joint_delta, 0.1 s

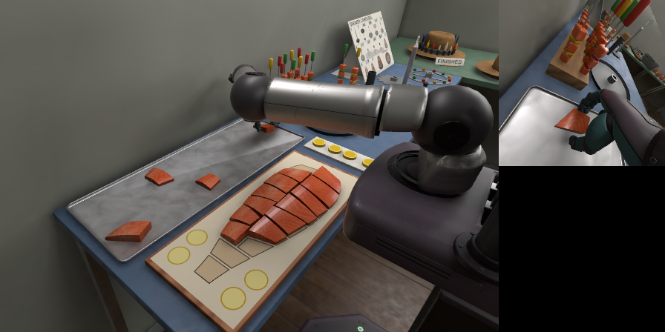R joints -15 94 -77 62 52 59 70, 622 -273 22, 0 0 -100, -22 -97 0, 53, tips 15 12 124, 24 81 125, 6 81 125, -9 40 66, -21 39 60. Torso joints 780. Base. Camera 21 580 571, 51 -64 -57, -77 -63 2

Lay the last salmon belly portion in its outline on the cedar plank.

R502502502497500499502499t500500500i500500500m500499500r500500500l500500500 B500500500
